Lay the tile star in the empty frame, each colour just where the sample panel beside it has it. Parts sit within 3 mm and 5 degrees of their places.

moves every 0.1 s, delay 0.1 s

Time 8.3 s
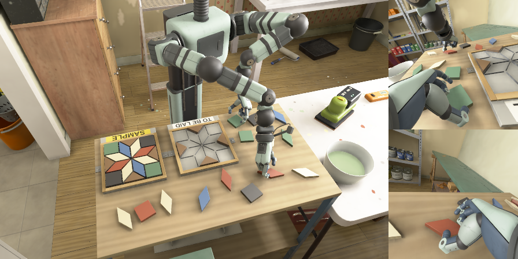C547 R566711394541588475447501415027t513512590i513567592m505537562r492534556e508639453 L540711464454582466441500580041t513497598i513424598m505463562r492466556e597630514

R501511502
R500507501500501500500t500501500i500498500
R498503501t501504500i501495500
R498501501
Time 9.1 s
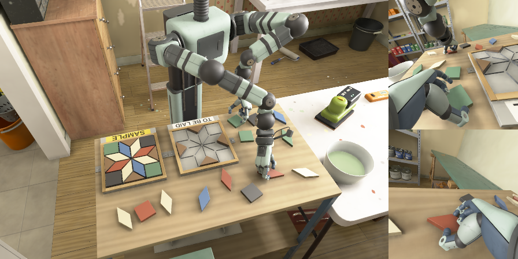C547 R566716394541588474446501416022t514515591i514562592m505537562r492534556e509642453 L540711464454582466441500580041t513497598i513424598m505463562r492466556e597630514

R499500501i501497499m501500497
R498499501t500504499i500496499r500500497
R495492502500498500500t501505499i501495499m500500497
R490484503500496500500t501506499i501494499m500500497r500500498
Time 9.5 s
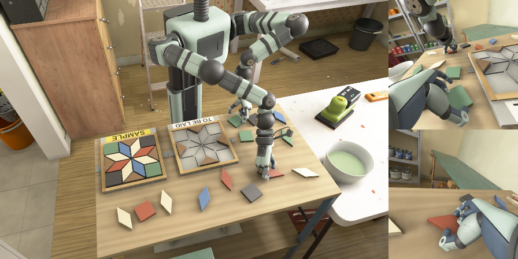C547 R566714394541588475447501415021t514515591i514561592m506537559r492534553e508641452 L540711464454582466441500580041t513497598i513424598m505463562r492466556e597630514

R479479506500492501500i501493498r500500498
R467478510501489502500t500503499i501495499m500500497r500500498 L498499501
R458481513501487501500i500496499r500500498e449470479
R454486515501486501500t499504498i500495498r500501498e444476481
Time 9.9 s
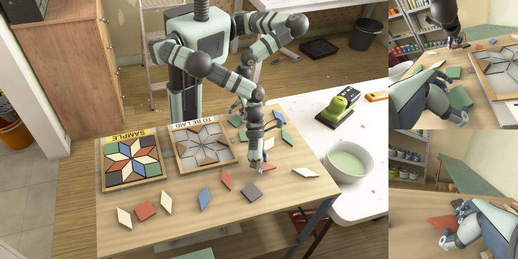C547 R554706398543588481460500408021t514515591i514561592m505537556r492534550e491627445 L540711464454582466441500580041t513497598i513424598m505463562r492466556e597630514

R452491516501486502500t500505498i501494498m500501499
R452494516501487502500m500501498r500501498
R453496516501487502500t500506498i501492497
R453497517501486502500t500507498
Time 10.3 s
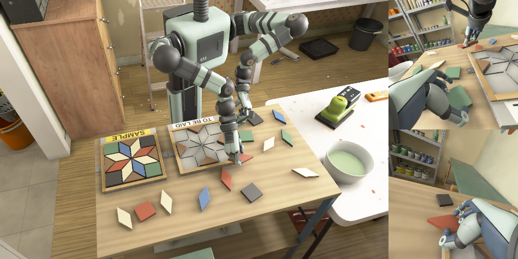C547 R533703405543590491480500402021t514516591i514561592m505538554r492535548e465620441 L540711464454582466441500580041t513497598i513424598m505463562r492466556e597630514

R452498517501486502500t500506498i501493497m500500499r500501499
R451499516501486502500t500505498i501494498
R452501516500487502500t500504498e427519509
R453502517500487502500i501495499
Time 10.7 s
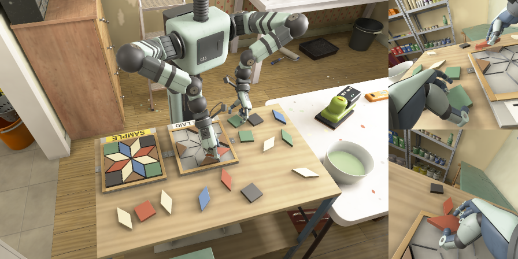C547 R512703412542591500500500400021t514516591i514562592m505538553r492536547e435623444 L540711464454582466441500581041t513497598i513424598m505463562r492466556e597630514

R454503516500486502500t500503499m500500501r500500501
R457505515500486502500t499503499m500499502r500499502
R465509513500487501500
R477510510500490501500t500504499i501493498r499500500
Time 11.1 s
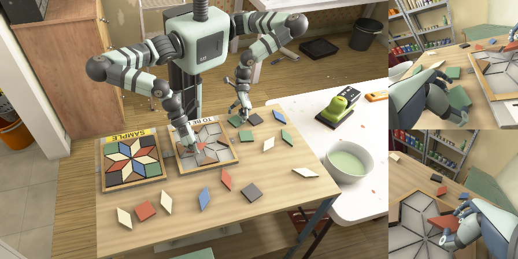C547 R494705419539592508520500402021t513516591i514562592m505537554r492535549e406645457 L539711464454582466441500580041t513497598i513424598m505463562r492466556e597630514

R489506506500494501500t500505498i501493497m500501499r500501499
R497502503t500504499
Rt500502499i500495498
Rm500500501r500499501
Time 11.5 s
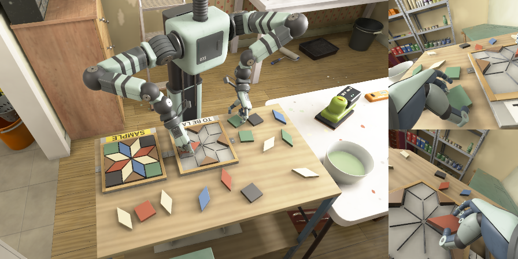C547 R491708420538592510525500403021t514516591i514561592m505538554r492536548e402653461 L540711464454582466441500580041t513497598i513424598m505463562r492466556e597630514

R499499501m500499502 L500500502
R500503499500502500500 L502506502
R501507497500504500500 L505512502
R501508498 L505512502
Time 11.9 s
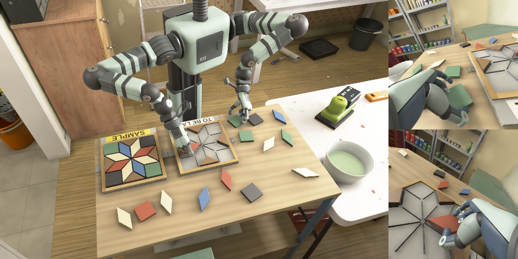C547 R491709419538592509523500403021t514516591i514562592m505537555r492535549e402652461 L540713464454582466441500580041t513497598i513424598m505463562r492466556e598631514

R501506500499502500500i501497499 L503509502t500498498i500502498
R501503502t500501500i500499500 Lt500495494i500505494
R500501503500500500500t500499500i500501500 L499501501i500505494
R500501503 Lt500496496i500503497
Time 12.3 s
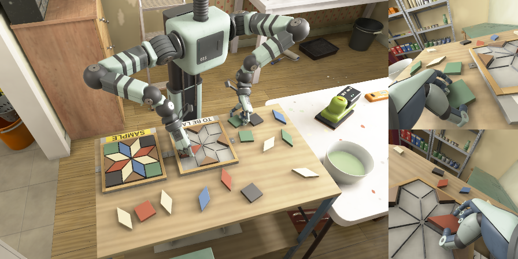C547 R491711419538592508521500402021t514516591i514562592m505537556r492535549e403650460 L541716464454582466441500580035t513493593i513428593m505463562r492466556e600635515

Rt500498500 Lt499499502i500502501
Rt499497500i499504500m500500502r500499502 Lt499497503i500505502m500500498r500500498
Rm500500504r500499504 Lt500494503i501508501m500500497
Rt500499500m500500505r500499505 Lt500493501r500500497
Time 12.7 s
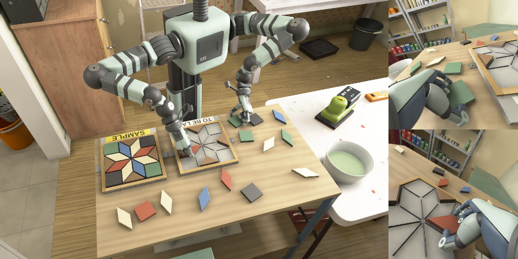C547 R491712419538592508521500402026t513513591i513565592m505537558r492534551e404650459 L542716464454582466441500580034t513493595i513430595m505463561r492466554e600635515

Rm500500504 Lt500493500i501507499m500500497
Rm500500503r500500502 Lt500496499i500504499r500500498
Ri500500499r500500501 Lm500500497r500500498
Rr500500501 Lr500500498
R501498502
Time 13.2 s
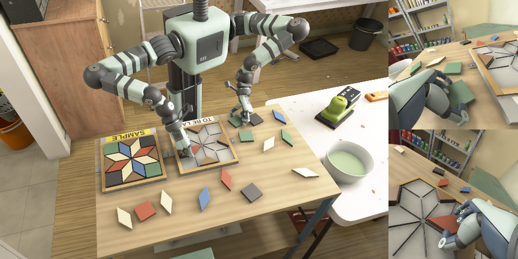C547 R491712419538592508521500402026t513513591i513566591m505537562r492534555e404650459 L541716464454582466441500580034t513493594i513430594m505463557r492466551e600635515

hold
hold
hold
Le503507501
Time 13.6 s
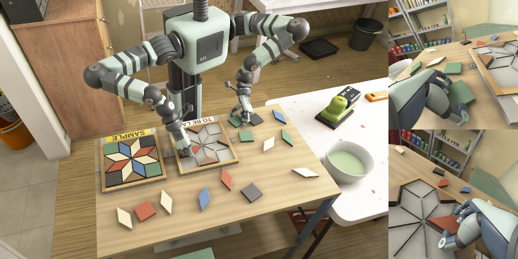C547 R491711419538592508521500402026t513513591i513566591m505537562r492534555e404650459 L541716464454582466441500580034t513493594i513430594m505463556r492466550e600635515

Le507514503
Le509517506
R502496501i500501500 L499497501e506513504
R504489501 L496490500500501500500e499499499
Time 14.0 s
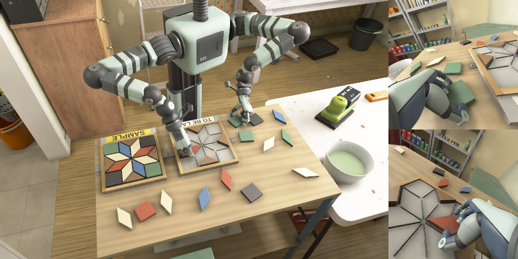C547 R492711419538592508521500402026t513513591i513566591m505537562r492534555e404649459 L541716464454582466441500581033t513492594i513430594m505463556r492466550e603641517

R511482499500501498500 L489482498500503499500r500499500e491486494
R521478498501502496500 L478477493501505499500t500496500
R530477497501503495500 L468478489501506499500i501504499m500500499r500499499
R536481495501503495500 L461482487501507499500t500495500i500505499m500499498r500499498
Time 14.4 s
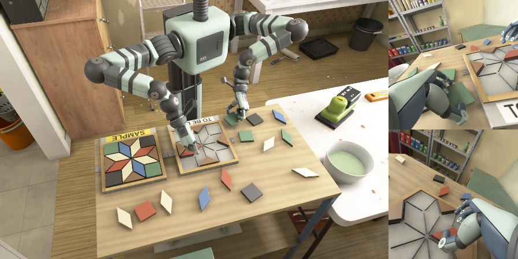C547 R500702417543590508518500402027t513513591i513567591m505537562r492534555e412636453 L532708461453583470446500584032t513491594i513431594m505463556r492465550e595633511

R539484495501503495500 L457486485501507499500t500494499i500506498
R540486496501503495500 L455490484500507499500m500499498r500499498e465497478
R540487496500503495500 L453493485500507499500e467502480
R540489496500503495500 L454495485501507499500i501506499e466504482
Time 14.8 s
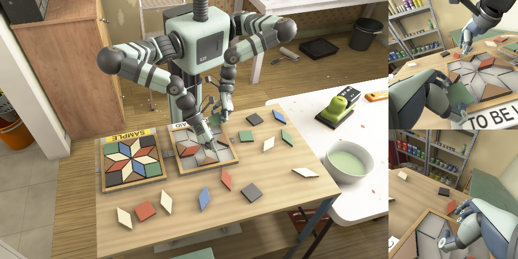C547 R518696414550587507514500401027t513513591i513567591m505537562r492534555e430623446 L513704454451584476456499590033t513491594i512431593m505462554r492464548e579630502

R541490496501503494500 L454497484500507499500m500500499e468510483
R541491495501503494500 L454499484500507499500e469512485
R541492495500503495500 L454501485501507499500e466511487
R541492495500503495500 L455503485500507499500
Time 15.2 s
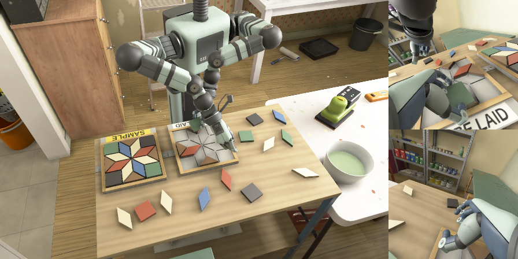C547 R536692411557582506510500400027t513513591i513567591m505537562r492534555e447619443 L492704446451585483465499594033t513491594i513431594m505462553r492464547e564634496

R538493496500503495500 L460506487500507499500
R533494497500503495500 L468508489500506499500e477517493
R524496499500502496500 L480508493500505499500e491527494
R512498500 L492505498e499522496
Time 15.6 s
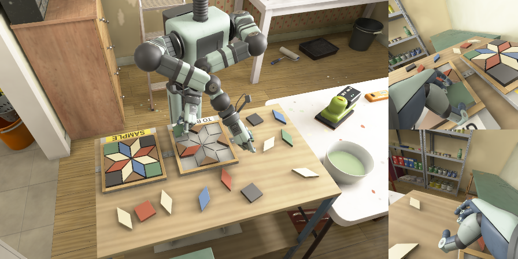C547 R551690409563578504506500400027t513513591i513567591m505537562r492534555e460619442 L478707442451586488474499597033t513491594i513431594m505462553r492464547e554641493

Le500508498
hold
R499499502
L501500502499500501500
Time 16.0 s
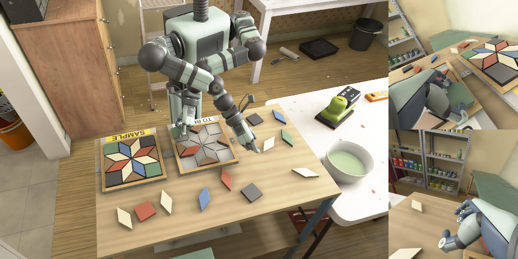C547 R551690409563578504506500400027t513513591i513567591m505537562r492534555e460619441 L477708441451586488475499597033t513491594i513431594m505462553r492464547e554643492

L506502500499500503500
L509505500499501503500
L507507501
L501507502499500501500t500496500i500503500
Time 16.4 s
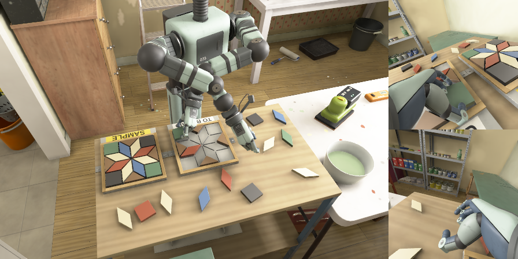C547 R552690409563578504506500400027t513513591i513567591m505537562r492534555e461619441 L480710441448585488476499597033t513491594i513431594m505462553r492464547e558645493

Lt500499500i500501500
L498501501t500501501i500500501
Li500499501
Lt500503502i500496503m500501502r500501502
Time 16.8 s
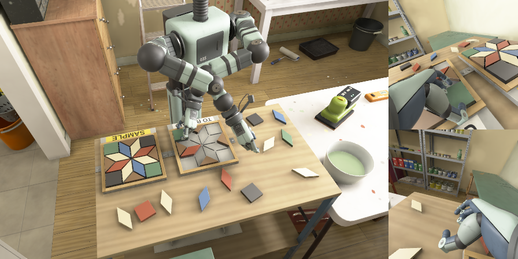C547 R551690409563578504506500400027t513513591i513567591m505537562r492534555e460619441 L479711441448584487475500597033t513492595i513431595m505462553r492464547e557646492

L501499502m500501506r500501504
Lt500502501i500497502m500502506r500501504
Lt500502500m500500506r500501505
Li500499500m500500504r500501504
